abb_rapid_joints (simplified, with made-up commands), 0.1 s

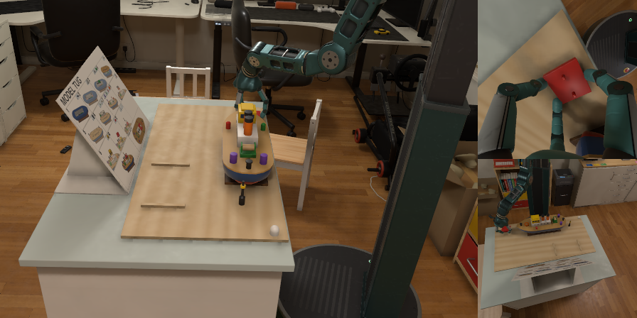R joints 19 11 74 -24 -53 -142, 464 -168 26, -2 0 -100, -67 75 1, 58, tips 0 -27 152, 49 28 154, -24 14 153. Torso joints 786. Base. Camera 105 1292 716, 21 -84 -51, -96 -28 6
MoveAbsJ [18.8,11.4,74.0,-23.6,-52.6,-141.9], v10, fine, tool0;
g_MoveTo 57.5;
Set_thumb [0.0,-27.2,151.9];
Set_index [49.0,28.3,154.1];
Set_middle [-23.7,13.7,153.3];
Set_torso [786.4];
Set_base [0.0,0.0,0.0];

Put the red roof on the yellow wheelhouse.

MoveAbsJ [18.5,10.7,78.9,-22.7,-56.5,-143.6], v200, fine, tool0;
g_MoveTo 42.7;
Set_thumb [0.0,-24.7,151.4];
Set_index [37.0,21.9,154.1];
Set_middle [-20.3,12.0,152.3];
